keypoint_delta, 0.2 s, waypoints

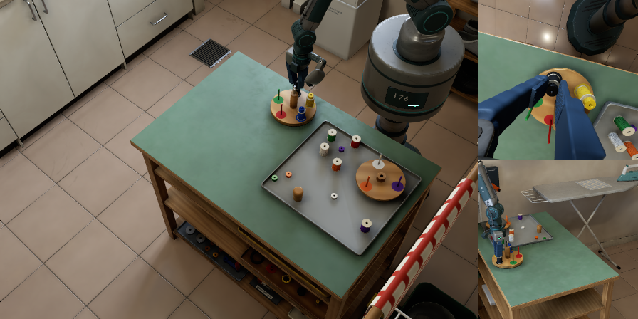R 174 1434 1362, 0 100 0, 73 0 -69, 19. Base. Camera 2331, -3 81 58, 100 4 0

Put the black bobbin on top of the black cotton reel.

R500503500504500497496500504 B500500500
